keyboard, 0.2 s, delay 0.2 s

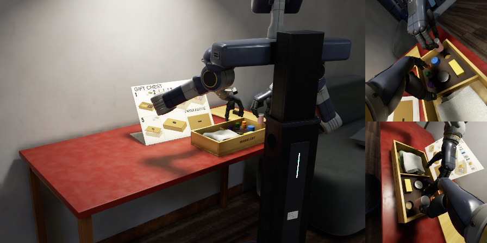R 396 565 1824, -5 100 0, -100 -5 1, 24, tips 15 25 124, 24 63 125, 6 64 125, -10 42 56, -22 42 51. L 261 574 1822, 5 100 4, -77 6 -63, 82, tips 15 2 124, 24 -95 125, 7 -95 125, -10 -40 64, -21 -39 59. Base. Camera 1452, 0 31 95, 100 0 0

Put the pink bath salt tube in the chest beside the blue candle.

R> f12 x15 thumb 1 1 0 middle 0 1 0 L> a1 ring 0 0 1
